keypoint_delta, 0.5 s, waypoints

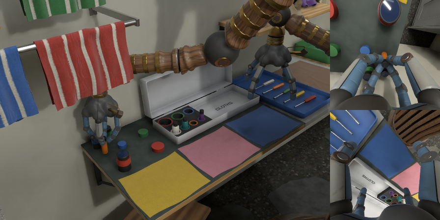R 390 590 1128, 0 100 0, -80 0 -61, 195, tips 0 -110 179, 109 0 179, 0 109 179, -109 0 179. L -264 692 957, -6 100 -6, 4 -6 -100, 17, tips 0 19 178, 19 0 178, 0 -17 178, -17 0 178. Base. Camera 1541, -2 52 86, 100 5 0

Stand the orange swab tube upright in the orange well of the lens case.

R500500500500500500500500500 L516460499500500515501498485t500494497i491500495m500509495r510499495 B500500500
